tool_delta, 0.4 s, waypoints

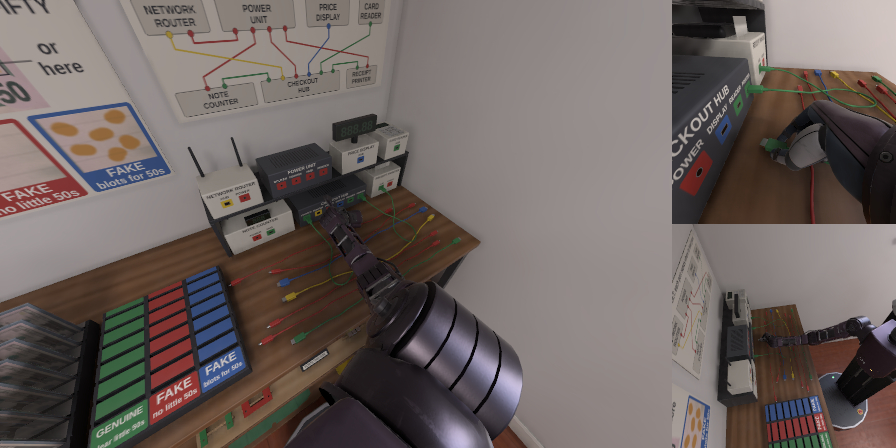R 50 605 633, -16 79 59, 96 0 27, 3, tips 13 28 104, 13 51 105, 5 37 56, -8 34 50, -18 33 45. Base. Head -52 45. Camera 623, 0 71 71, 100 0 0

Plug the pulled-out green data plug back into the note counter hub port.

R516469446484483487497t502517494i503482493m500501497r500501497l500501498 B500500500 E501500
